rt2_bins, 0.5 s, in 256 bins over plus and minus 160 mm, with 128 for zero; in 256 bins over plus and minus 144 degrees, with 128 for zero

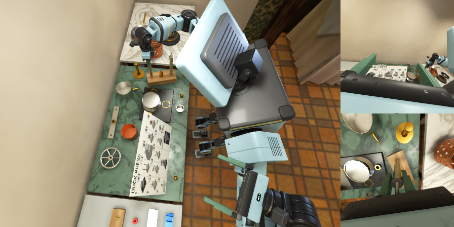R 480 -391 981, -1 0 -100, -8 -100 0, 27. L 266 332 1328, 87 -47 -15, -46 -88 8, 110. Base. Camera 390 316 1801, -3 -37 -93, -100 8 0

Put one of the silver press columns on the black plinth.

0 129 146 170 128 128 141 205 128 128 128 128 128 128 0 128 128 128
